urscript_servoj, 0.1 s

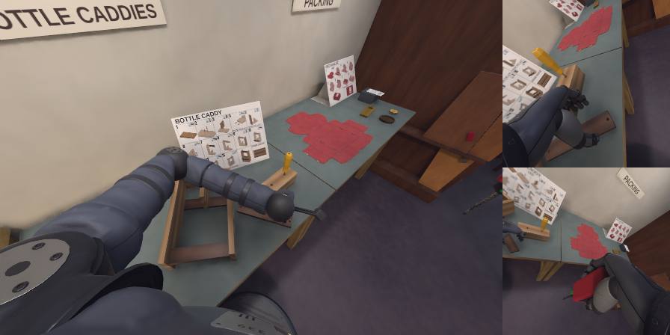R joints 96 77 -60 105 100 -87 3, 471 -360 436, 0 0 -100, 88 48 0, 32, tips -6 22 121, 22 65 124, 5 72 125, -13 76 122, -27 68 109. L joints 68 24 -99 114 26 -85 102, 460 9 74, 0 -7 -100, -100 -5 0, 60, tips 15 -9 124, 21 -84 126, 4 -84 125, -13 -85 121, -27 -86 109. Torso joints 735. Base. Head 20 47. Camera 126 26 647, 64 23 -73, 34 -94 0
servoj([1.6768, 1.3441, -1.0492, 1.8406, 1.7428, -1.5161, 0.0582]) # right
rq_move(170) # right
set_thumb([-0.006, 0.022, 0.121]) # right
set_index([0.022, 0.065, 0.124]) # right
set_middle([0.005, 0.072, 0.125]) # right
set_ring([-0.013, 0.076, 0.122]) # right
set_little([-0.027, 0.068, 0.109]) # right
servoj([1.1795, 0.4131, -1.7238, 1.9921, 0.4624, -1.4893, 1.7814]) # left
rq_move(96) # left
set_thumb([0.015, -0.009, 0.124]) # left
set_index([0.021, -0.084, 0.126]) # left
set_middle([0.004, -0.084, 0.125]) # left
set_ring([-0.013, -0.085, 0.121]) # left
set_little([-0.027, -0.086, 0.109]) # left
set_torso([0.735])
set_base([0.000, 0.000, 0.0000])
set_head([0.3462, 0.8202])

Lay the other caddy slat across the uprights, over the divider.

servoj([1.6753, 1.3464, -1.0496, 1.8449, 1.7418, -1.5135, 0.0592]) # right
rq_move(210) # right
set_thumb([0.008, 0.054, 0.113]) # right
set_index([0.020, 0.049, 0.119]) # right
set_middle([0.006, 0.060, 0.120]) # right
set_ring([-0.012, 0.071, 0.121]) # right
set_little([-0.027, 0.069, 0.109]) # right
servoj([1.1430, 0.4084, -1.7640, 1.9558, 0.3910, -1.4389, 1.8107]) # left
set_ring([-0.013, -0.084, 0.121]) # left
set_torso([0.737])
set_base([0.000, 0.000, 0.0001])
